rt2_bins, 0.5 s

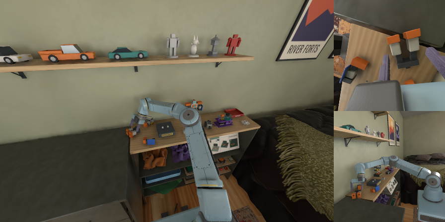R 640 231 55, -24 44 -86, 87 49 0, 72. Base. Camera 27 164 587, 81 -20 -55, -23 -97 0

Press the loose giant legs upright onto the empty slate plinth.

0 123 143 102 128 128 125 21 128 128 128
